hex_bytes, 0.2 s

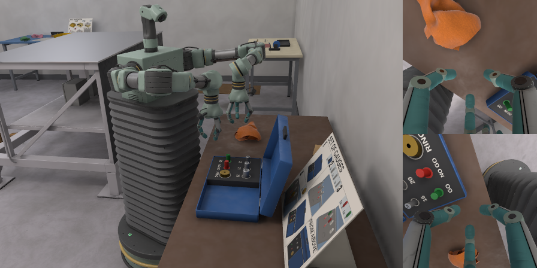R 22 605 1361, -1 100 0, -47 0 88, 40, tips 0 -28 146, 24 14 147, -24 14 147. L 151 595 1514, 0 100 -1, 89 0 -46, 55, tips 0 36 146, 31 -18 146, -31 -18 146. Base. Camera 735, -2 40 92, 100 4 0

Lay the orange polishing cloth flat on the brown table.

7FC8037FF800800800B898008008008008008008008008008058028018008008009C080080080080080080080080080078482B98A
